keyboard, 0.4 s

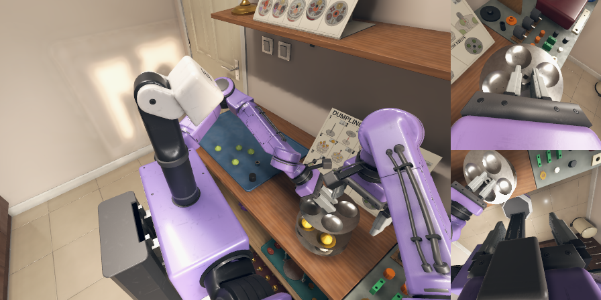R 240 465 303, 0 100 0, 43 0 -90, 94. L 266 651 446, 65 67 -36, -49 0 -87, 22. Base. Camera 863, -7 66 75, 99 10 0

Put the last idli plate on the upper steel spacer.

L> f26 x22
